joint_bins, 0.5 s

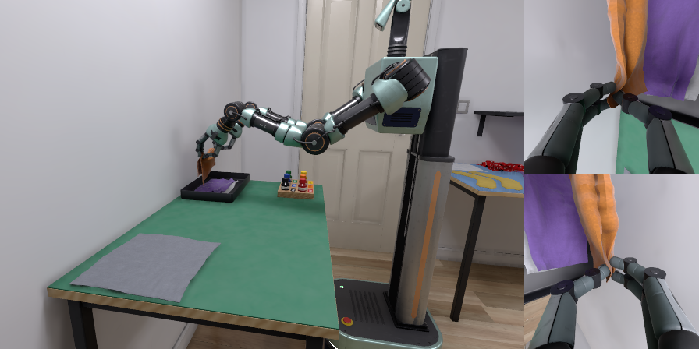R joints 47 -12 63 -3 -70 3, 779 -95 179, 65 16 -75, 76 0 66, 0, tips 0 -11 143, 12 5 145, -12 6 145. L joints 47 -12 63 -3 -70 2, 778 99 177, 64 -16 -75, -76 0 -65, 0, tips 0 10 143, 12 -2 146, -12 -3 143. Torso joints 669. Base. Camera 343 1191 386, 16 -96 -24, -98 -17 2

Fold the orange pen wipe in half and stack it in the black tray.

134 132 94 133 185 123 0 128 128 128 128 128 128 128 128 128 133 133 96 136 186 120 0 128 128 128 128 128 128 128 128 128 128 128 128 128
